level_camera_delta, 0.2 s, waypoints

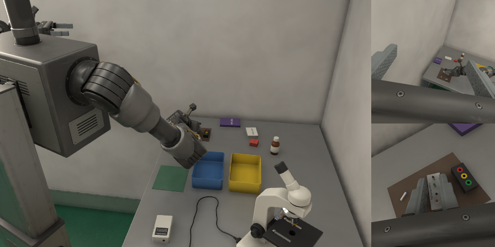R 31 796 1310, 40 59 70, 87 0 -49, 20. L -539 343 1436, 99 7 15, 15 3 -99, 110. Camera 839, -1 51 86, 100 2 0

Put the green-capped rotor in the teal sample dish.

R502504504501498500480 L501500500
